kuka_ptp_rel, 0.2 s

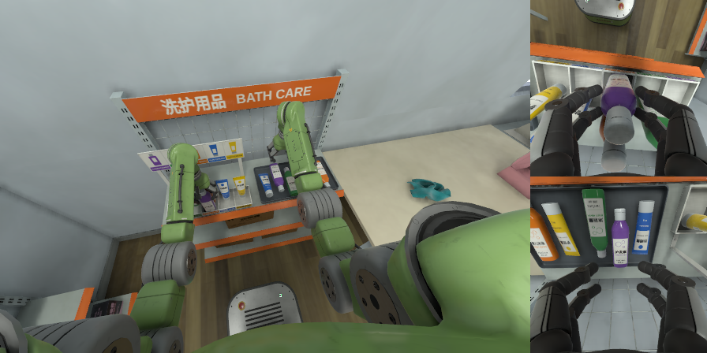R joints 1 11 62 41 135 128 43, 632 -203 191, 21 0 -98, -1 100 0, 55, tips 18 -36 147, 18 36 147, -18 36 147, -18 -36 147. L joints -5 -5 68 44 52 -137 -27, 534 157 119, 0 0 -100, -11 99 0, 46, tips 18 31 146, 18 -31 146, -18 -31 146, -18 31 147. Torso joints 803. Base. Camera 106 -16 778, 58 -13 -80, -21 -98 0

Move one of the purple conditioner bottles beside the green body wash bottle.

R: PTP_REL {A1 0.00, A2 -0.05, A3 0.05, A4 0.03, A5 -0.01, A6 0.03, A7 -0.02}
R: GRIP(55.4)
L: GRIP(37.6)
L: SET_thumb({thumb_x 0.2, thumb_y -2.3, thumb_z 0.0})
L: SET_index({index_x 0.0, index_y 2.4, index_z 0.0})
L: SET_middle({middle_x 0.0, middle_y 2.4, middle_z 0.0})
L: SET_ring({ring_x 0.0, ring_y -2.8, ring_z 0.1})
